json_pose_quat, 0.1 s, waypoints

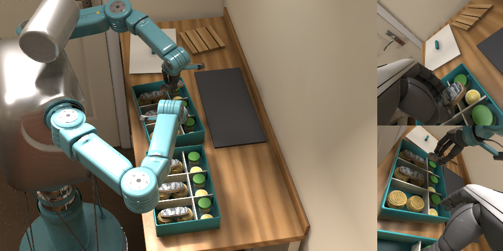R 415 -212 133, 0 0 -100, 63 77 0, 96, tips 15 -11 123, 21 105 125, 4 104 125. L 493 29 121, 0 0 -100, -3 -100 0, 26, tips 15 -25 124, 21 -67 125, 5 -66 125. Base. Camera -29 -1327 1386, 28 64 -71, 92 -40 0
{"right": {"position": [0.415, -0.212, 0.133], "rotation": [0.001, 0.336, 0.942, -0.002], "gripper": 0.096, "thumb": [0.015, -0.011, 0.123], "index": [0.021, 0.105, 0.125], "middle": [0.004, 0.104, 0.125]}, "left": {"position": [0.493, 0.029, 0.121], "rotation": [0.001, 1.000, -0.016, 0.000], "gripper": 0.026, "thumb": [0.015, -0.025, 0.124], "index": [0.021, -0.067, 0.125], "middle": [0.005, -0.066, 0.125]}, "base": [0.000, 0.000, 0.000]}

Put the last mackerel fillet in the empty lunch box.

{"right": {"rotation": [0.001, 0.336, 0.942, -0.001], "index": [0.021, 0.105, 0.124]}, "left": {"position": [0.492, 0.028, 0.121], "rotation": [0.001, 1.000, -0.016, 0.001], "gripper": 0.011, "thumb": [0.015, -0.034, 0.122], "index": [0.021, -0.062, 0.123], "middle": [0.004, -0.062, 0.123]}, "base": [-0.033, -0.043, -0.036]}
